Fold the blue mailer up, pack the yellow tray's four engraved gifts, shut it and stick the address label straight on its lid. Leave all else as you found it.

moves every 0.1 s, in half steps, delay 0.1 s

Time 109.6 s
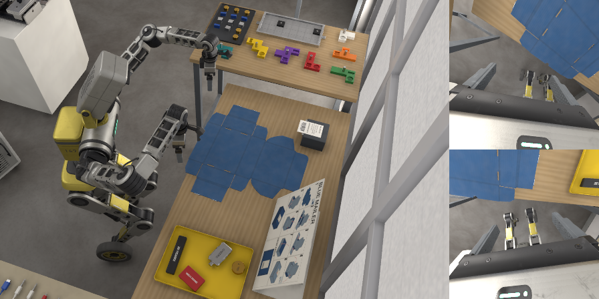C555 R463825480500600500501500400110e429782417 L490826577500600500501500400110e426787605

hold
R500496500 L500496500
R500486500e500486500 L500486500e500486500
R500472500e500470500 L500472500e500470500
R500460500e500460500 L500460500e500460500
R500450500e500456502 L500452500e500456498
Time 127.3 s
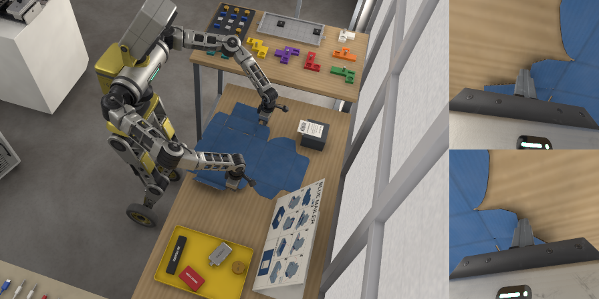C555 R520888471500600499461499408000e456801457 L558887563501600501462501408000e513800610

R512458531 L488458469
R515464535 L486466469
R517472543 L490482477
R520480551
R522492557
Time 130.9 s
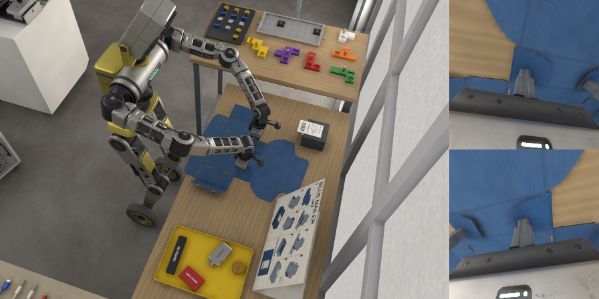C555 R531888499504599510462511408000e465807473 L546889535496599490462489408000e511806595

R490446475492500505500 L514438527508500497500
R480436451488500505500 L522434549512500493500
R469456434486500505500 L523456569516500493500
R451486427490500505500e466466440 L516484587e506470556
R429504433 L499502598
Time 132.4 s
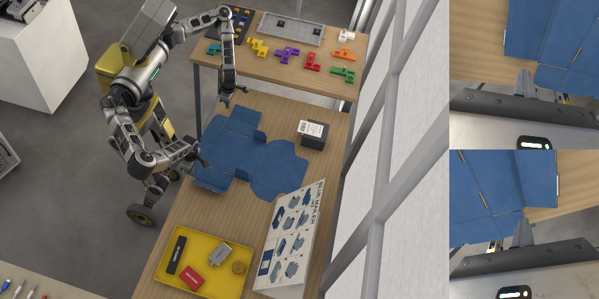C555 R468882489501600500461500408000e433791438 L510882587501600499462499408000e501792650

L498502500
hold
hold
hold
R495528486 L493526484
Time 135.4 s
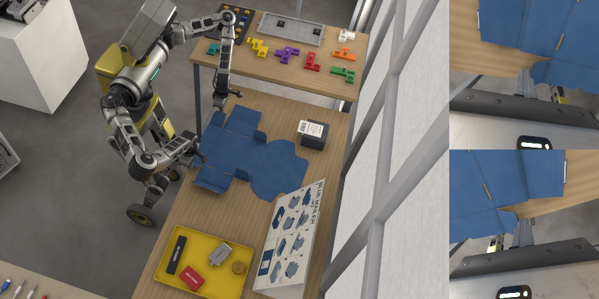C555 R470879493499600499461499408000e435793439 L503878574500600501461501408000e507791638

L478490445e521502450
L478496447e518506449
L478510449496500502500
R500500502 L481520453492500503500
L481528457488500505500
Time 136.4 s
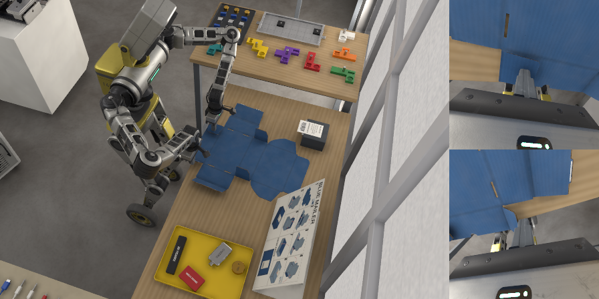C555 R472877499500600500461500408000e440792442 L495888553495599489462488408000e512801622

hold
hold
hold
R510500521 L500510498502500498500
R519502545 L500516498
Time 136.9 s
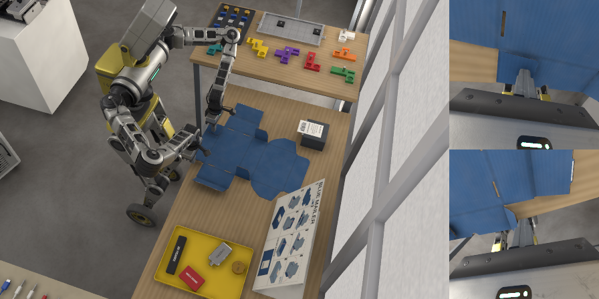C555 R473877501500600500461500408000e442792443 L494889553496599489462489408000e512801621

R522510553504498498500 L500514498502500500500
R522522549508500497500
R519530543510500495500
R519534539512500495500
R514540531512500495500
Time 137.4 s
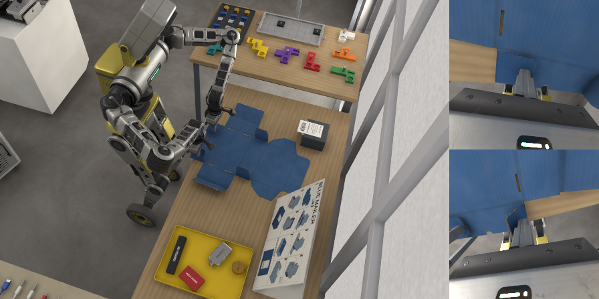C555 R478882513503600507462507408000e450798450 L494889553496599490462490408000e512801620

R510542521510500495500
R505536512
R504524504500500500500
R502512500498500502500
hold
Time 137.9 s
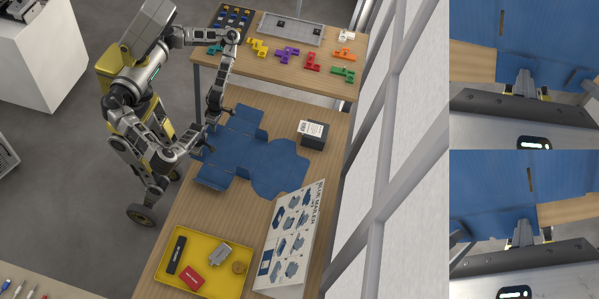C555 R479890517504599510462511408000e451803452 L494889553496599490462490408000e512801620

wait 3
R500502496 L500508500
R497470486496500502500 L505478512504500500500
R490438471490500505500 L512446527508500497500
R480436451486500505500 L519438547512500493500
R474454440486500505500e472452472 L528452560514500493500e495450538
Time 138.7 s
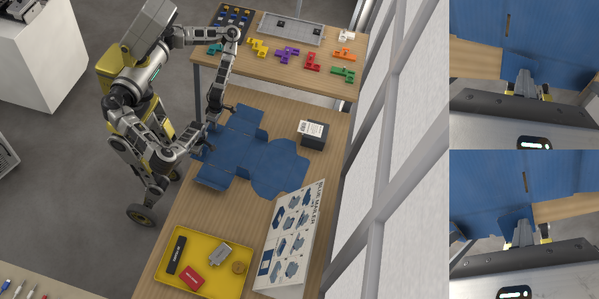C555 R478881512502600506462506408000e448796448 L496881557498600494462494408000e512795625

R480468451488500499500e474464478 L548448549512500499500e489454539
R492474473491500491500 L566440523508500505500e492462527
R495478482493500486500 L585458488505500508500
R495478486493500486500 L601484459503500508500
R493480492493500486500 L606500444505500508500
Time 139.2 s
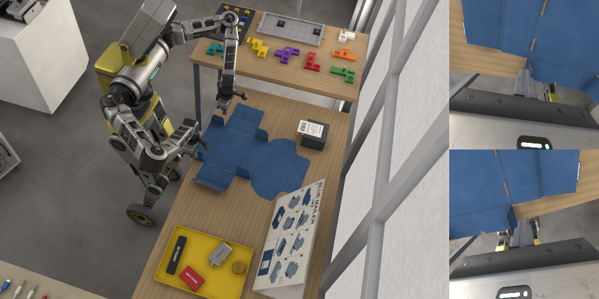C555 R474873503509600497462500408000e443789444 L513869562496600502462500408000e511788626

R492480501495500484540 L606502442505500508540
R489488511495500486500 L598502445502500506500
R489496519495500488500 L592502447502500506500
R493500519495500490500 L581502456502500504500
R495500514495500492500 L564502465500500502500
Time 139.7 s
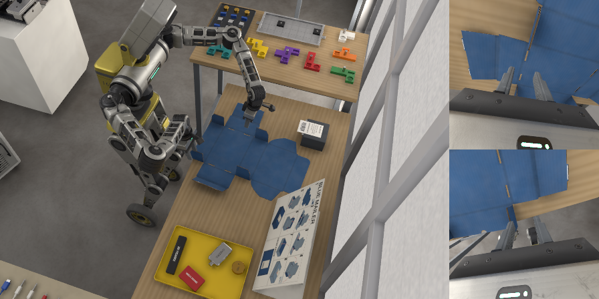C555 R472869505521597492462500408040e444789445 L540869548488599505462500408040e513794603

R495500512497500492500 L552504470500500502500
R495502512497500492500 L550502472502500502500
R497502508498500494500 L539502479
R498502504 L519502489
hold
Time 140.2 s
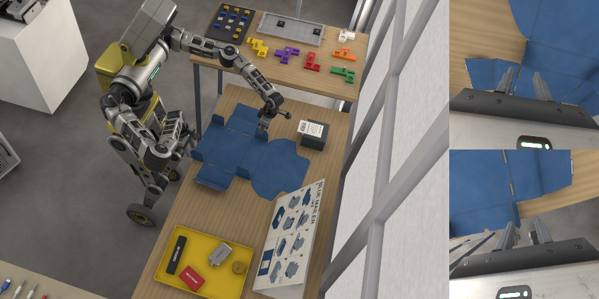C555 R471870507527596489461500408040e447791447 L553869541485599506462500408040e510799585

hold
L502500500500500500500
hold
hold
hold
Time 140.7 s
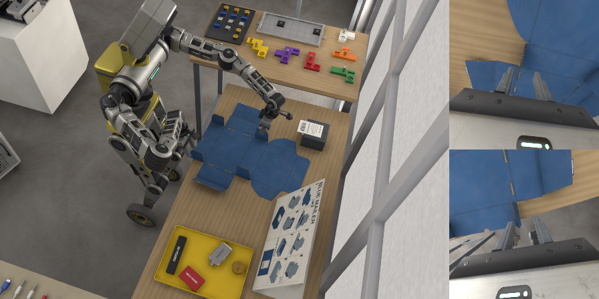C555 R470870508527596489461500408040e447791447 L553869540485599506462500408040e509799585

R508518505 L502518506
R519536511500502500500 L505536510500502500500
R523542512 L505546510500504500500
R521538513500502500500 L504540506
R511524509500502500500 L500524502
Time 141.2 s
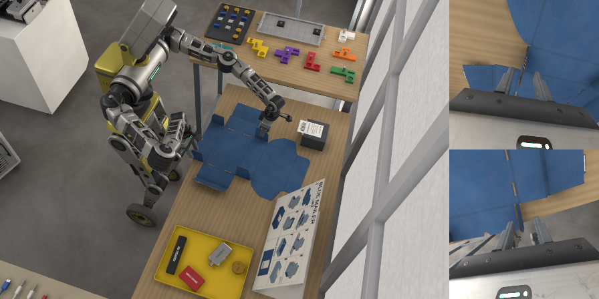C555 R474877510527596488460500408040e451796451 L554877542485599506460500408040e508804582

R504508506 L500508498
hold
hold
hold
R500498500500500500495 L500500500500500500495
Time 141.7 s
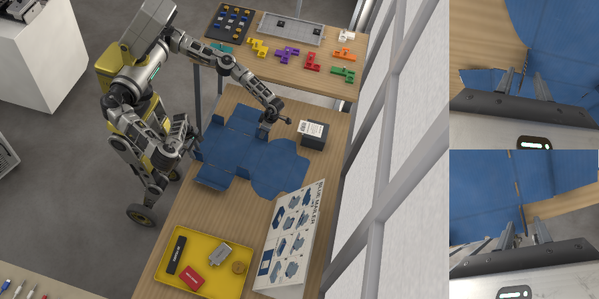C555 R475879511527596488460500408040e452797452 L554879542486599506460500408040e507805581

hold
R500500500500500500495 L500500500500500500495
L500500500500500500495
R500500500500500500495 L500500500500500500495
L500500500500500500495
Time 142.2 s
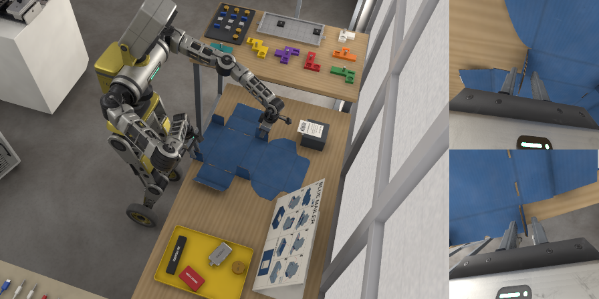C555 R475879511527596488460500408025e452797452 L554879542486599506460500408028e507805581

R500500500500500500495 L500500500500500500495
L500500500500500500495
R500500500500500500495 L500500500500500500495
L500500500500500500495
R500500500500500500495 L500500500500500500495
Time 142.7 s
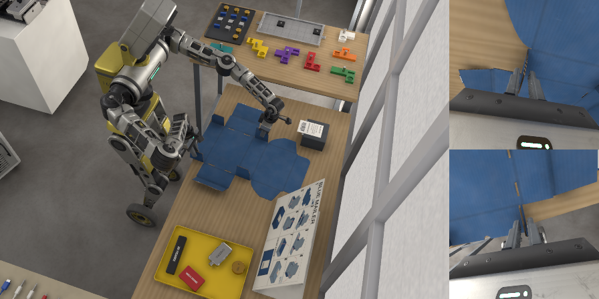C555 R475879511527596488460500408015e452797452 L554879542486599506460500408015e507805581

L500500500500500500495
R500500500500500500497 L500500500500500500496
L500500500500500500497
R500500500500500500497
L500500500500500500497
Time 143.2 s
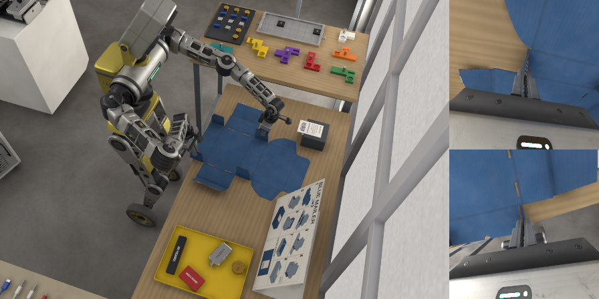C555 R475879511527596488460500408003e452797452 L554879542486599506460500408004e507805581

hold
hold
hold
R500500500500500500504
L500500502500500500504
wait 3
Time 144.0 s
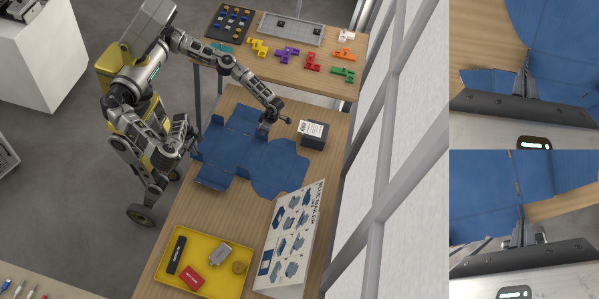C555 R475879511527596488460500408003e452797452 L554879542486599506460500408003e507805582

hold
R504500498503500508500 L498498500497502492500
R508498497505500516500 L496496502495500484500
R508496495507500518500 L492496505493500480500
R510496495509500519500 L492496507490500479500
R514496493512502527500 L489496509488500471500
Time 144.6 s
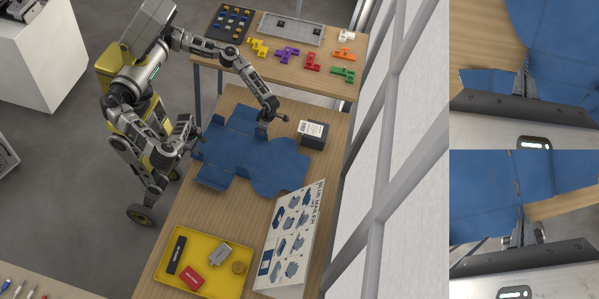C555 R477878510517598493460500408003e450795450 L553878543497600502460501408003e512799597

R517496491515502535500 L483496509485502465504
R519496491517502537500 L479496512483502463500
R529498486512500527504 L471498514483502465500
R537502483507500516500 L461502517486502471500
R545506483 L451508516491504485500
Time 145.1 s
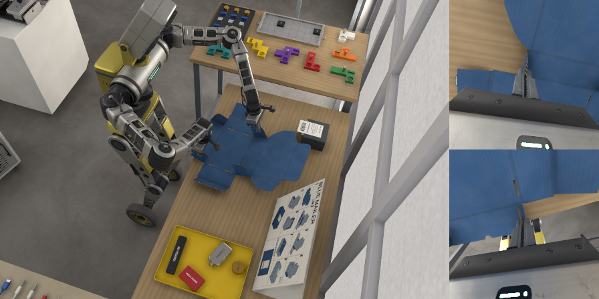C555 R482876508488599505461499408003e451794451 L548875546531594488461501408003e513792616

R553512482502504496504 L445516512496504498504
R557520480500504494504 L443526512500506506504
R551528482 L445534512501506510500
R545534485500504494500 L449544514
R539540485 L455550511e498522502
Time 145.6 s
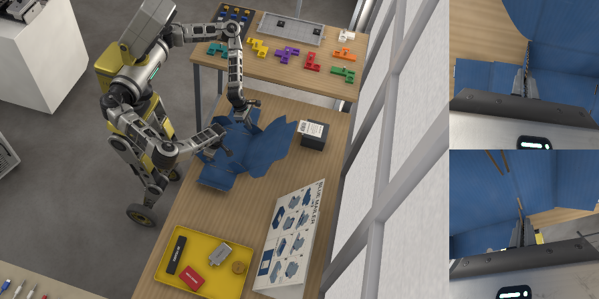C555 R492878503484599505461499408004e454797454 L537878551538591485462501408003e512793622

R533546488 L463558511503504508504e500522496
R527548490 L472556506
R518536495 L484542501
R508522499
hold
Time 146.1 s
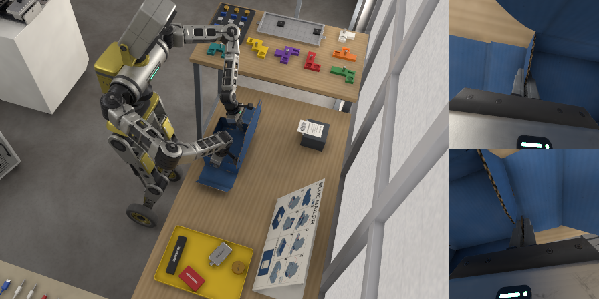C555 R499886500486599506461500408003e455802456 L530887553536592485461501408003e512797622

hold
R500512502498502498533 L498510498500504504500
hold
L500510498502502504504
R502500500
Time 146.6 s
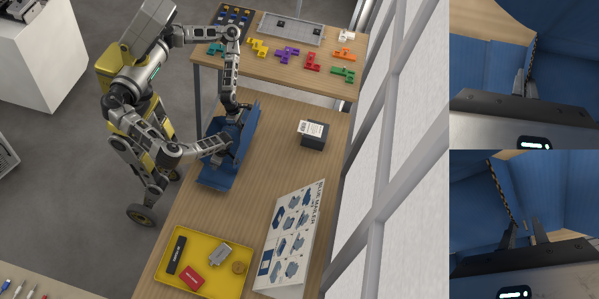C555 R499887501486599506460500408036e455802457 L530887553535592484460500408003e512797622

R500490500500500498500
R494470500e493476488 L500510498500502502500
R490454501500516498500e489462481
R488448503500546496500e480466473
R488450505502576496500e472472468 L500508500
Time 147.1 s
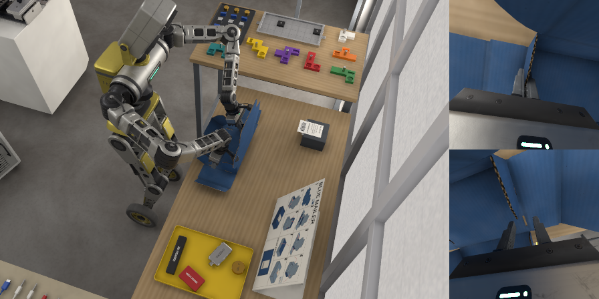C555 R497880501489599507452500413036e453796453 L530887553536592484460500408003e512797622

R488450505502594494500e468470466
R486452505501602492500e468468468
R480456505501606492500
R472468506501604492500
R465490509502600494500
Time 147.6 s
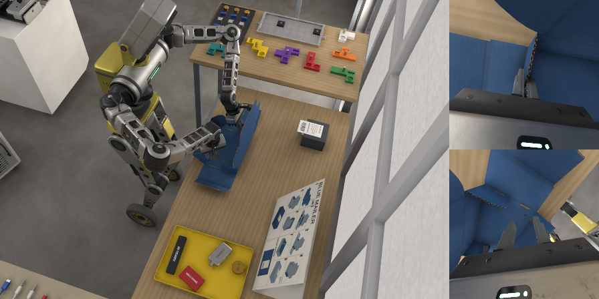C555 R493867502506599511402507484036e444788445 L530887553535592484460500408003e512797622

R467504508502586496500e481522485 Le500504498
R480506505500550498500e489528493
hold
R502502500500502500500
hold
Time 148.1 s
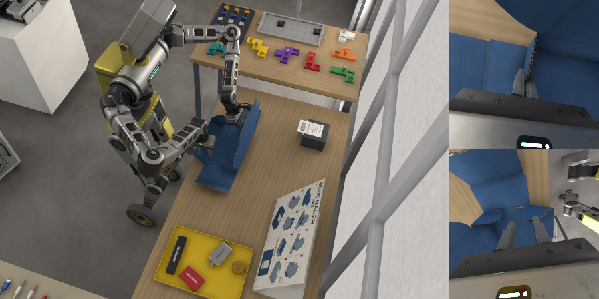C555 R487867504513599506406510533036e441792443 L530887553535592484460500408003e512797622

hold
R494510500500504500500 L500508500502502502490
R490520503500508500500
R512516495
R539510483
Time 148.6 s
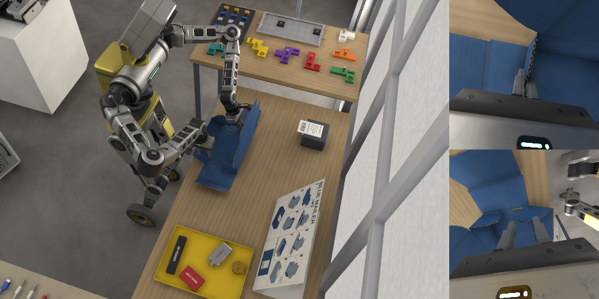C555 R487868504514599506407511536036e441793443 L530887553535592484460500408002e512797622

R551514478500500502500
R549520480502500506500
R543526483503498508500
R539530483503498508500
R531534486503498510500
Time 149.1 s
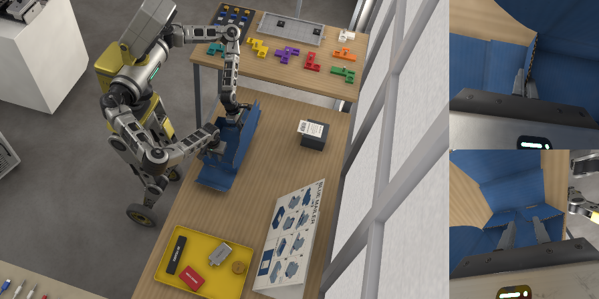C555 R500871499509599509407505536036e446795446 L530887553536592484460500408002e512797622

R523536488503498510500 L500508498502500502512
R512530493
hold
hold
L500496502500500502500
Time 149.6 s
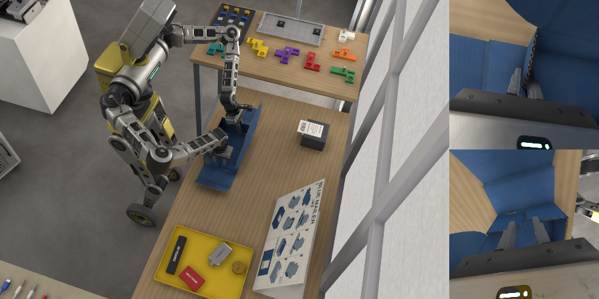C555 R503874498505599510407501536035e448797448 L530888553535593485460500408014e512798621

L487456509
L471414518502500504500
L472398534505498512500
L486410551507498520486
L515448573510498521500
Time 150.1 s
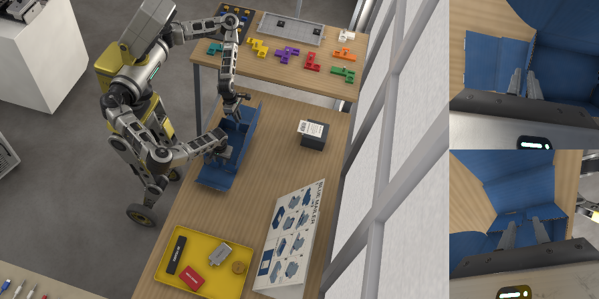C555 R503874498505599510406501535035e448797448 L524868560527595488461500408003e509786632

L541486591510496523500
L551514603510496523500
L551528603510496523500
L547544597510496523500e488512523
L542558587510498521500
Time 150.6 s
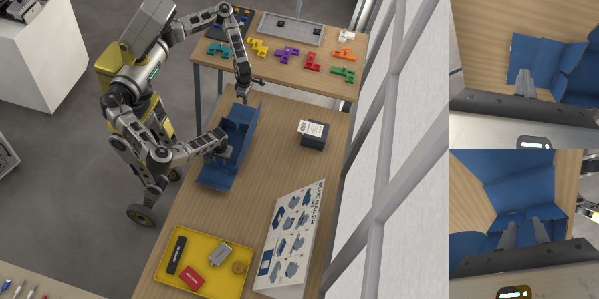C555 R503874498505599510406501535035e448797448 L536872587506600497464499407000e503786646

L531580562507500514500
L517596535504500506500
L507566512
hold
R498518496 L502502498
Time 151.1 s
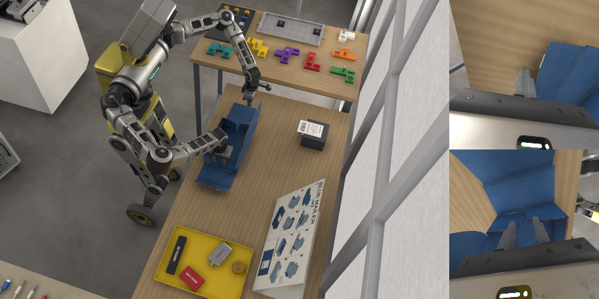C555 R503874498505599510406501535035e448797448 L540888596500600500464500407000e504793644

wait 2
L502500500
L500500498
L491502491500498500500
L483500481
L484488479500498500500
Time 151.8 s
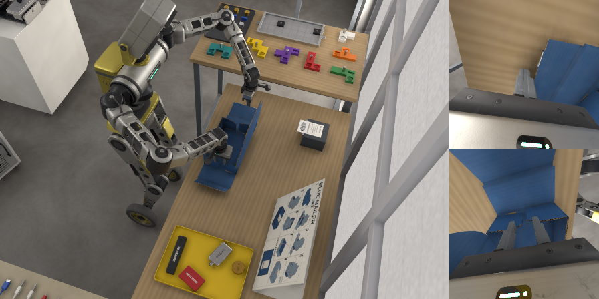C555 R503874498505599510406501535035e448797448 L538888594500600500465500406000e505793643

L490474479
L492470476
L492472473
L490474469
L489478465
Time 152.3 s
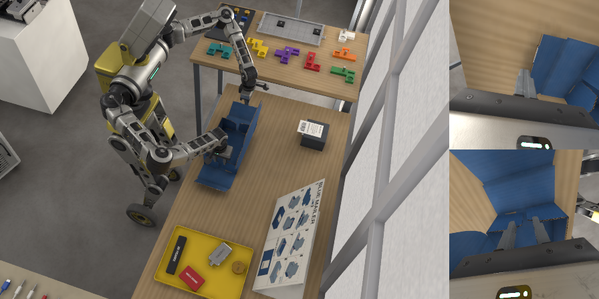C555 R503874498505599510406502535035e448797448 L536880589501600500466501406000e505790643

L487484461
L487488459e510486477
Re504502504 L487494459e512490475
L487498463
L492502476
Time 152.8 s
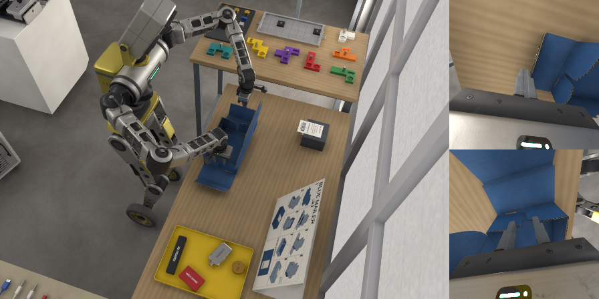C555 R503874498505599510406501535035e448797448 L532876579501600500466500406000e507787637

L500506494
L510514523
L519526547498500502500
L522540555492500505500
L519548547486500505500
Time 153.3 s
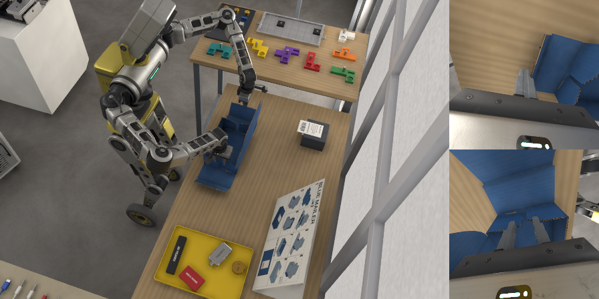C555 R503874498505599510406501535035e448797448 L535881586499600497466497406000e505790642

L512550529486500505500
L507544514488500505500
L502528502492500503500
hold
hold
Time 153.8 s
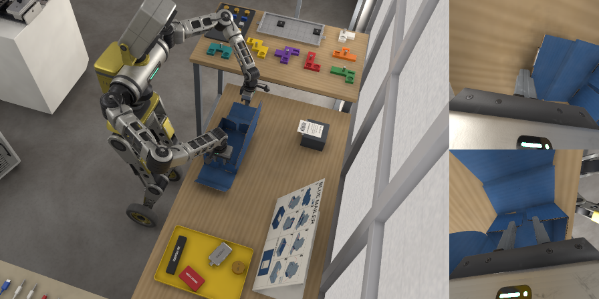C555 R503874498505599510406501535035e448797448 L537890592496599489466488407000e503795646

hold
L502500502504500500500
L505500510506500498500
L505500510
L502500504502500500500
hold
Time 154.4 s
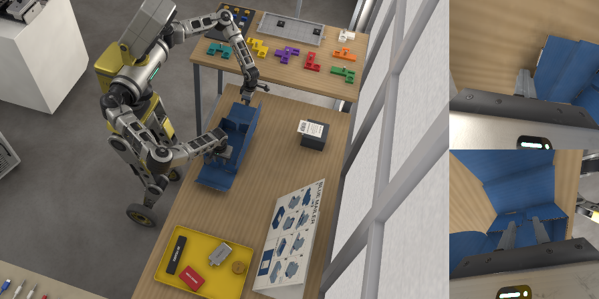C555 R503874498505599510406501535035e448797448 L537890593497600491466491407000e503795646

hold
L502500500
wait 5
L502502498
hold
hold
L502502500
hold
L502500498498500500500
L499494490490500503500
